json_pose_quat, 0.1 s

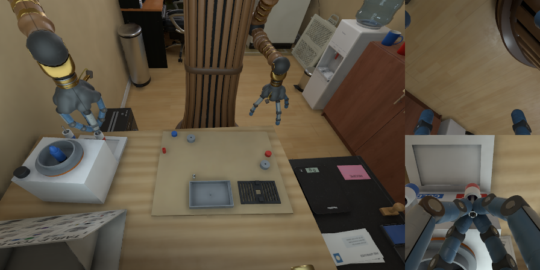R 556 -486 973, 0 0 -100, 74 67 0, 8, tips 0 -14 179, 15 -1 178, 0 14 179, -14 0 180. L 201 322 752, 0 11 -99, 20 -97 -10, 195, tips 0 110 179, 110 0 179, 0 -110 179, -110 0 179. Base. Camera 1036 -111 1492, -65 4 -76, 1 100 4
{"right": {"position": [0.556, -0.486, 0.973], "rotation": [0.001, 0.405, 0.914, -0.001], "gripper": 0.008, "thumb": [0.000, -0.014, 0.179], "index": [0.015, -0.001, 0.178], "middle": [0.000, 0.014, 0.179], "ring": [-0.014, 0.000, 0.180]}, "left": {"position": [0.201, 0.322, 0.752], "rotation": [0.053, -0.993, -0.102, -0.004], "gripper": 0.195, "thumb": [0.000, 0.110, 0.179], "index": [0.110, 0.000, 0.179], "middle": [0.000, -0.110, 0.179], "ring": [-0.110, 0.000, 0.179]}, "base": [0.000, 0.000, 0.000]}

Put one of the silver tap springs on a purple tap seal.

{"right": {"position": [0.556, -0.486, 0.967], "gripper": 0.000, "thumb": [0.000, -0.009, 0.177], "index": [0.009, -0.001, 0.175], "middle": [0.000, 0.006, 0.175], "ring": [-0.008, 0.001, 0.177]}}
